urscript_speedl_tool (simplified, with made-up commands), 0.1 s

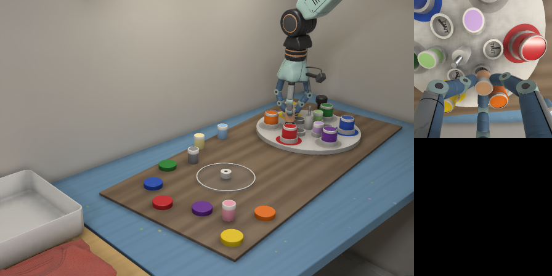R 250 548 1438, -1 100 -1, -97 -1 -25, 24, tips 0 -19 146, 18 10 146, -17 10 146. Base. Camera 628, 1 41 91, 100 -1 0

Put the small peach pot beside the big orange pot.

speedl(in_tool([0.000, 0.000, 0.000, 0.00, 0.00, 0.00]), a=5)
rq_move(239)
set_thumb([0.000, 0.000, 0.000])
set_index([0.000, 0.000, 0.000])
set_middle([0.000, 0.000, 0.000])
set_base([0.000, 0.000, 0.00])
